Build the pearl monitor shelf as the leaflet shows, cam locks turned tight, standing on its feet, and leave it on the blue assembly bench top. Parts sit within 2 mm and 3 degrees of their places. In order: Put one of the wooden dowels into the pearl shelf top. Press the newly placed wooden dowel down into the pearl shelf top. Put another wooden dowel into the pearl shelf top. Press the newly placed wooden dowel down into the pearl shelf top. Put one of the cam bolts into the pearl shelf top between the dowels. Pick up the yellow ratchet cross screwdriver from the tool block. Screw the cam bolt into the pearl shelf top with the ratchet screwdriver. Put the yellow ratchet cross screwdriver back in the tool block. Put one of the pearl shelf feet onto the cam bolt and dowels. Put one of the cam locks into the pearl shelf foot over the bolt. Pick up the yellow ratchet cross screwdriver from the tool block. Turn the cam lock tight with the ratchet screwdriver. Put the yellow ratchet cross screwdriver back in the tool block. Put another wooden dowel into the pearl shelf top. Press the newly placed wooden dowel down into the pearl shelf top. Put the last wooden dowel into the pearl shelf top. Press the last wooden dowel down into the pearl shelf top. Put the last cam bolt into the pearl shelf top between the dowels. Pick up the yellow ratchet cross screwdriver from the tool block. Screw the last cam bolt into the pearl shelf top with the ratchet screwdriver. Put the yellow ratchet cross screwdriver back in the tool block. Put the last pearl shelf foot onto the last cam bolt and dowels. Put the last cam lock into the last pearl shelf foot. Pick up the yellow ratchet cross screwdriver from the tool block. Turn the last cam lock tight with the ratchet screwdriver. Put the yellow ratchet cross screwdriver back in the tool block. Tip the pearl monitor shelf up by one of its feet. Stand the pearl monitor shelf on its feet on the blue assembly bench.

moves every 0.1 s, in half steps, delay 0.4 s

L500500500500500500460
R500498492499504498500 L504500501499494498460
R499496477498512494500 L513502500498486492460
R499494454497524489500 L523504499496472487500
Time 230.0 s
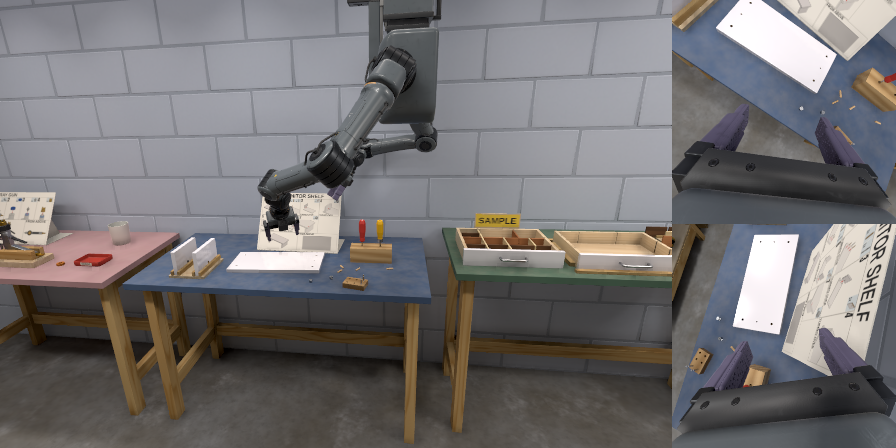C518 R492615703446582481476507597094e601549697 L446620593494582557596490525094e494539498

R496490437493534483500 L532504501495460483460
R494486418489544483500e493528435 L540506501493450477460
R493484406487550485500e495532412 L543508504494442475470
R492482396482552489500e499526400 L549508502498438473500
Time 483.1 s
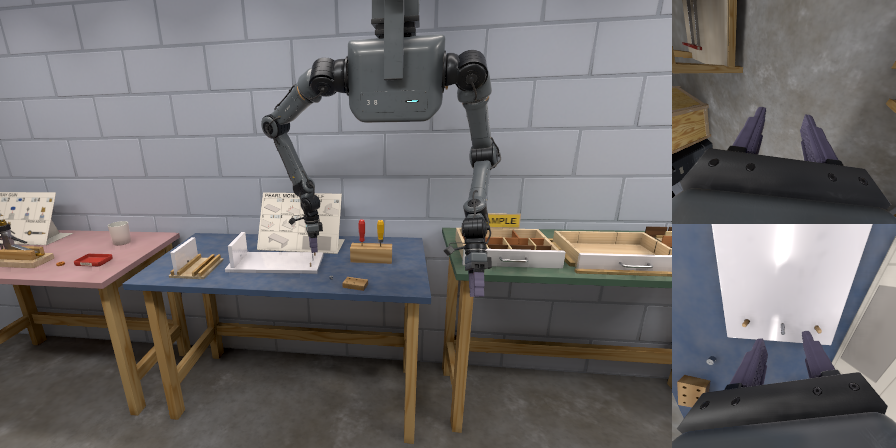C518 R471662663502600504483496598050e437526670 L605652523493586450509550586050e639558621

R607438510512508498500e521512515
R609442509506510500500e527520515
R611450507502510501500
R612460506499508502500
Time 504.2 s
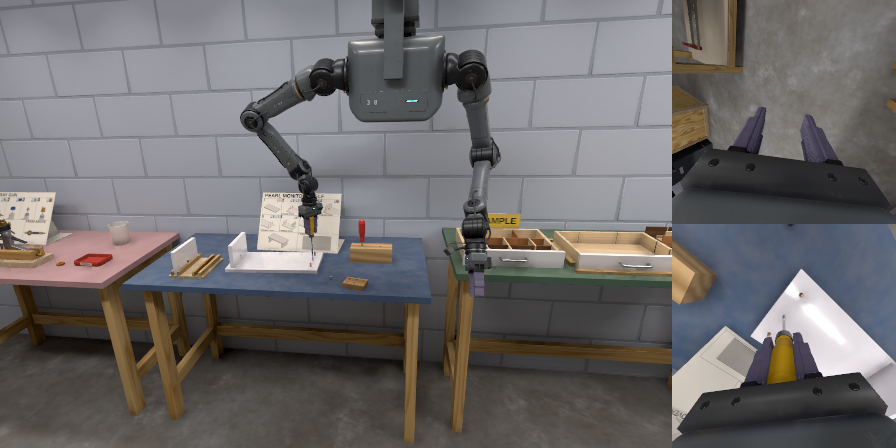C518 R468645663500600499424500435027e420516652 L605652523493586450509550586050e639558621

R499510502500594500500
R502510499502594501500
R502510501502594501500
R501510502502594499500
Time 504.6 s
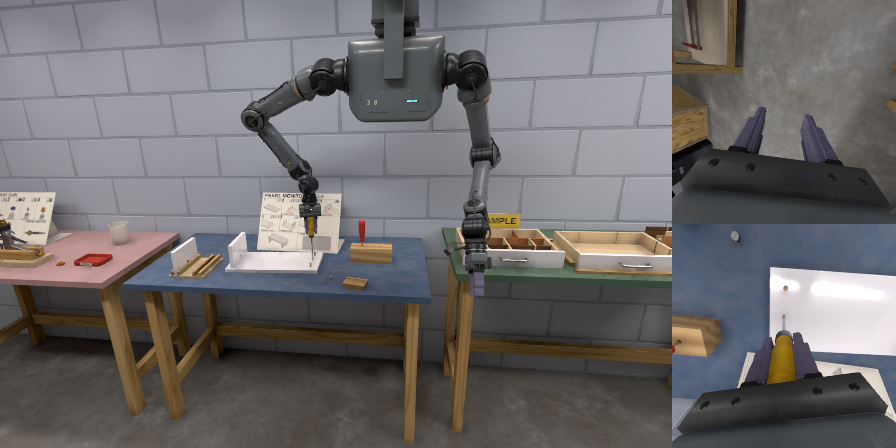C518 R468645662500600500400500495027e420515653 L605652523493586450509550586050e639558621

R500510500502596499500
R504510499502596501500
R504510499502594501500
R502510501500594500500
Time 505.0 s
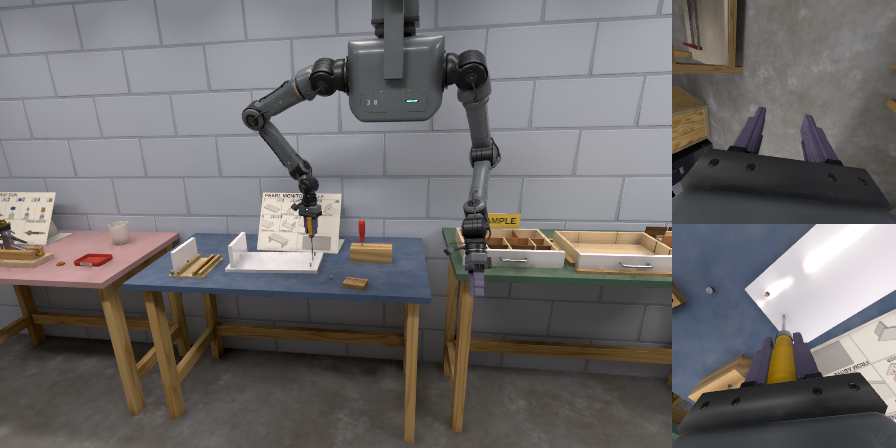C518 R468645663500600500421500561027e421515656 L605652523493586450509550586050e639558621

R502510501499594498500
R504510501500594500500
R504510499502594499500
R501512498501594498500
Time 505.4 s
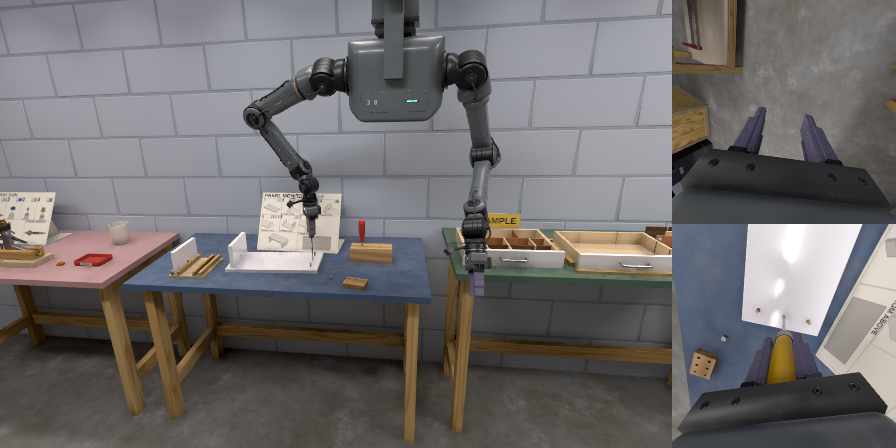C518 R468645662500600500479500598027e422514658 L605652523493586450509550586050e639558621

R501510498501594498500
R504510499500596500500
R504510499500596500500
R501512498499594498500
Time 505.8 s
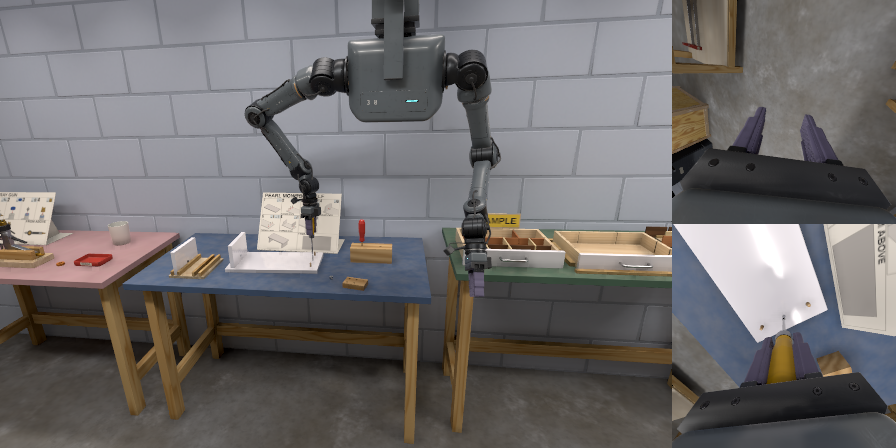C518 R468645662500600500547500588027e423513661 L605652523493586450509550586050e639558621

R501512498499594498500
R503510497500594500500
R503510497500594500500
R499510496499596498500
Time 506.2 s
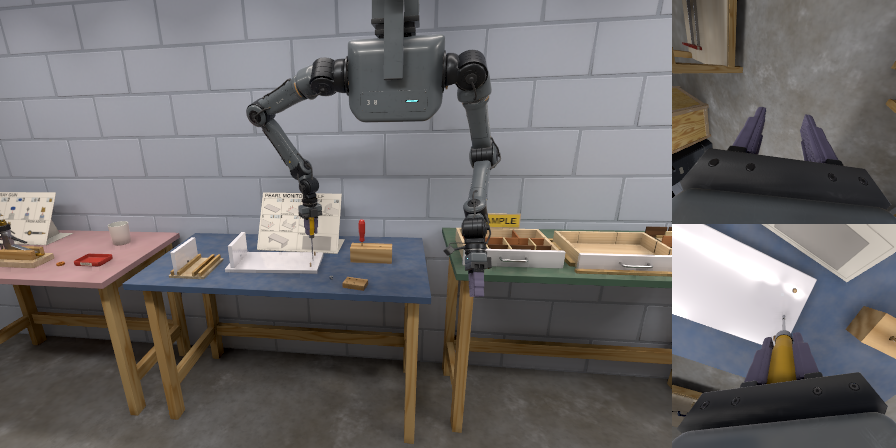C518 R468645662500600500593500537027e424512663 L605652523493586450509550586050e639558621

R499512498498596499500
R501510498498594501500
hold
R499512496499478498500
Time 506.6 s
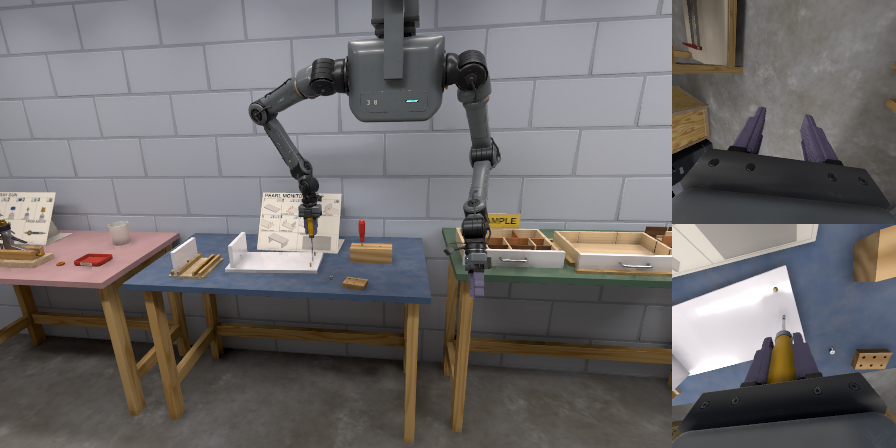C518 R468645662500600501595501469027e426511667 L605652523493586450509550586050e639558621

R501512496499428498500
R504510499498412501500
R504510499498408501500
R501512498499406498500
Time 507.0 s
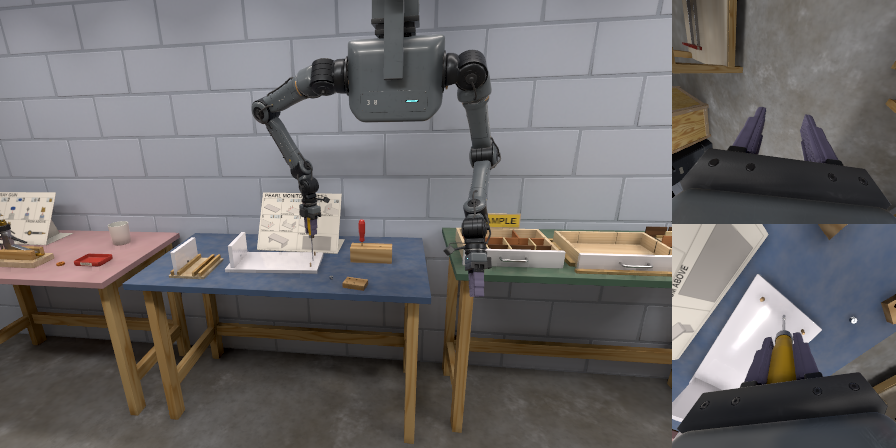C518 R468645662500600500571500430027e428510670 L605652523493586450509550586050e639558621

R501512496501406498500
R504510499500408500500
R506512498500408500500
R502512499499408498500
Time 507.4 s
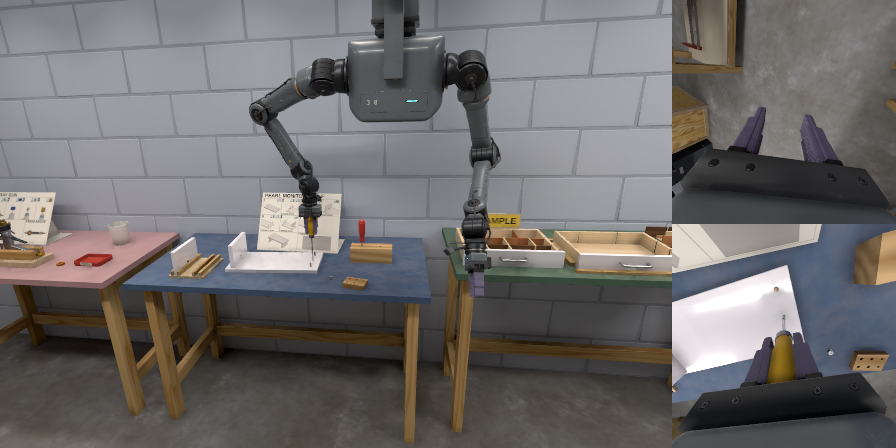C518 R468645662500600500599500489027e426511667 L605653523493586450509550586050e639558621

R502512499501408498500
R502510501499408498500
R504510501500406500500
R504512501500408500500
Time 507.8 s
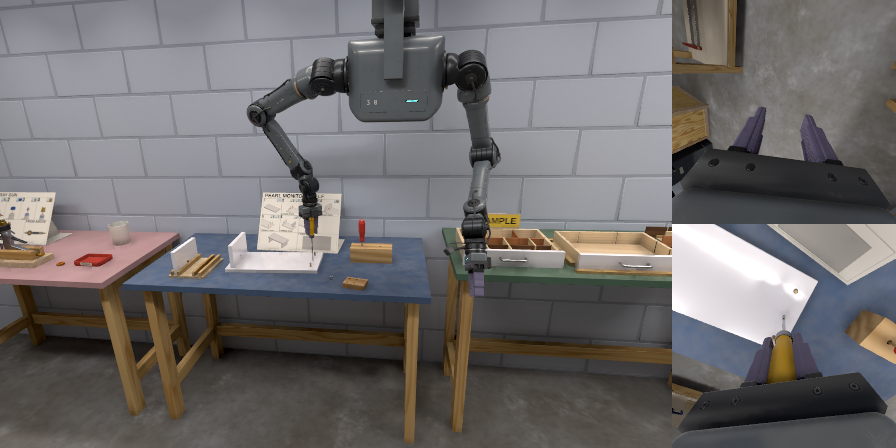C518 R468645662499600500583500556027e424512664 L605653523493586450509550586050e639558621

R502512499502408499500
R501510502501406498500
R501510502501408498500
R500510500502408499500
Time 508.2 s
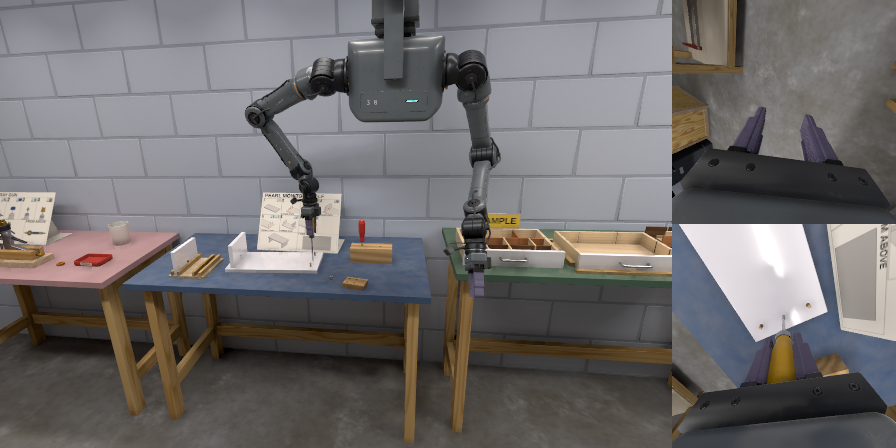C518 R468645662499600500527500596027e423513661 L605652523493586450509550586050e639558621

R500512500502408499500
R500512500502408499500
R499510502500406500500
R501510502501406502500
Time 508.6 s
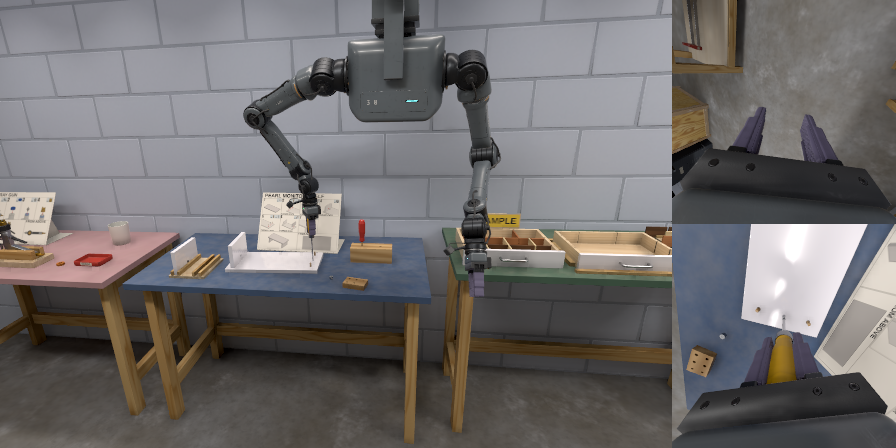C518 R468645662500600500459500591027e422514658 L605652523493586450509550586050e639558621

R501510502501408502500
R500510500502408501500
R498510499502408499500
R498510499502408499500
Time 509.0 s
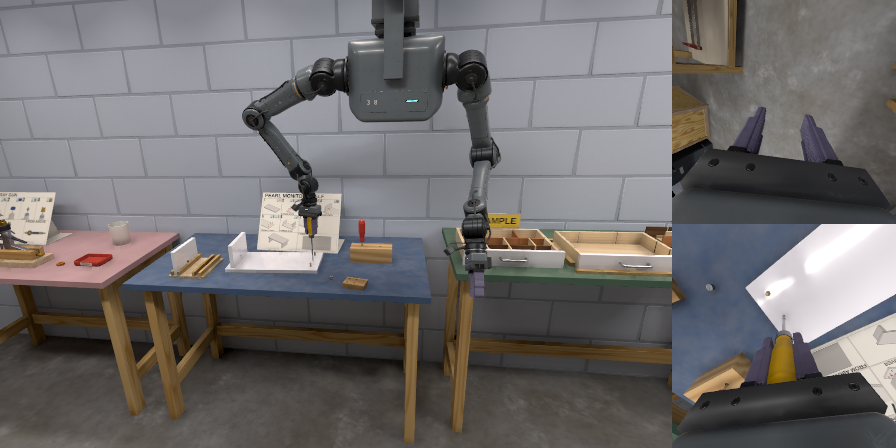C518 R468645663500600499410500543027e421515656 L605652523493586450509550586050e639558621

R500510500501408502500
R499510498501412502500
R497510497502442499500
R498510499502478499500
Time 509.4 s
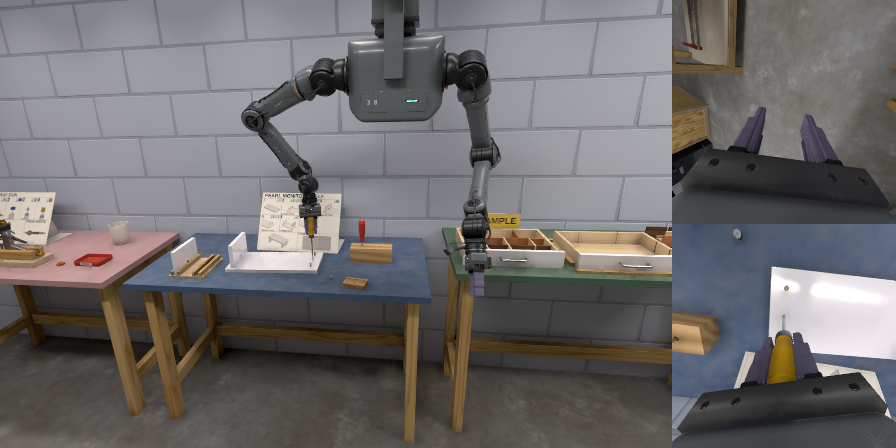C518 R468645663500600500403500475027e420516654 L605652523493586450509550586050e639558621

hold
hold
R499510498501504502500
R500510500501534502500
